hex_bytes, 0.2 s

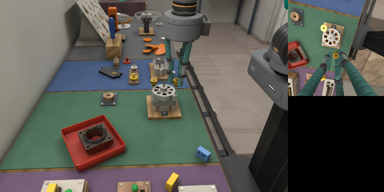R 100 343 598, -1 100 2, 55 -1 83, 23. Base. Camera 489, 0 56 83, 100 1 0

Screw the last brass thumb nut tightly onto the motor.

81881A8048027ED774DD2800800800
